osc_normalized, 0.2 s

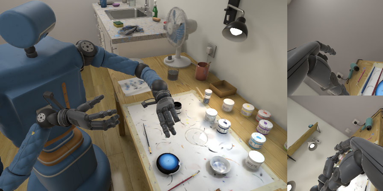R 490 39 983, 37 92 14, 93 -38 3, 96, tips 17 -13 122, 29 106 124, 6 107 125, -18 107 121. L 702 130 905, 73 -38 -57, -21 67 -71, 71, tips 17 13 122, 29 -105 124, 6 -44 75, -13 -40 67. Camera 887 -281 1384, -48 65 -59, 81 59 -1

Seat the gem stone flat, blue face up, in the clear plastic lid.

[0.000, 0.000, 0.000, 0.000, 0.000, 0.000, -1.00, 0.000, 0.000, 0.000, 0.000, 0.000, 0.000, 0.000, 0.000, 0.000, 0.000, 0.000, 0.000, 0.023, -0.044, -0.131, 0.183, 0.121, 0.016, -0.47, 0.000, 0.000, 0.000, 0.000, 0.000, 0.000, 0.000, 0.000, 0.000, 0.000, 0.000, 0.000]
